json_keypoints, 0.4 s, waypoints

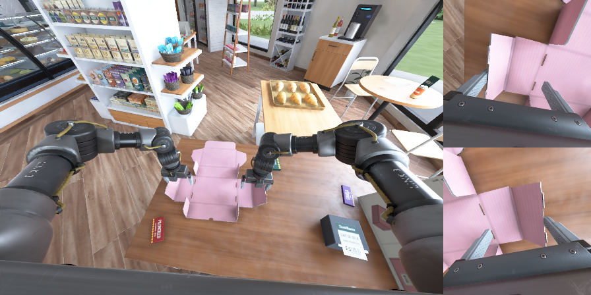R 489 -137 66, 0 2 -100, -2 -100 -2, 110. L 498 239 66, 0 -2 -100, -2 -100 2, 110. Base. Camera 127 4 736, 68 4 -73, 6 -100 0
{"right": {"points": [489.4, -139.9, 186.4, 490.8, -72.1, 67.9, 487.7, -202.0, 64.9]}, "left": {"points": [498.4, 241.1, 186.4, 496.9, 173.8, 67.6, 500.0, 303.8, 65.2]}, "base": [0.0, 0.0, 0.000]}

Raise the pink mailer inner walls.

{"right": {"points": [490.7, -112.9, 191.7, 491.8, -41.8, 75.2, 489.1, -171.6, 68.5]}, "left": {"points": [499.1, 215.7, 191.3, 497.1, 145.1, 74.6, 500.3, 274.9, 68.3]}, "base": [0.1, 0.0, 0.000]}
